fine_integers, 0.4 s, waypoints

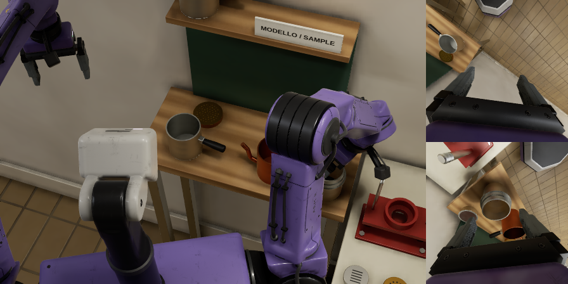R 388 -415 129, 25 19 -95, -62 79 0, 94. L 569 145 327, 0 0 -100, 0 100 0, 94. Base. Camera -336 -101 1277, 58 -4 -81, -13 -99 -5
38767,-41464,12907,-9275,26817,1414,9400,56939,14470,32670,-2,-31410,1,9400,0,0,0

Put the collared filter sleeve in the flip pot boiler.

39865,-40745,8252,-9267,26826,1422,9400,56890,14390,32716,-1,-31418,-3,9400,-6,0,-4
